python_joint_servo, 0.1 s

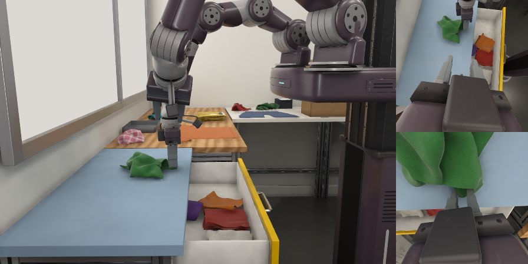R joints -15 60 27 72 -5 21 9, 471 -86 823, -1 -3 -100, 17 -98 3, 24. L joints 23 49 0 107 -123 -56 17, 452 191 1024, 10 -71 -70, -99 -1 -13, 44. Torso joints 812. Base. Camera 376 994 1136, 1 -98 -19, -100 -1 -1
right.servo_j([-0.259, 1.043, 0.479, 1.263, -0.079, 0.369, 0.157])
right.gripper.move(0.024)
left.servo_j([0.408, 0.856, 0.008, 1.873, -2.149, -0.970, 0.292])
left.gripper.move(0.044)
torso.move(0.812)
base.move(0.000, 0.000, 0.000)

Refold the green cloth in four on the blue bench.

right.servo_j([-0.259, 1.063, 0.479, 1.249, -0.080, 0.363, 0.157])
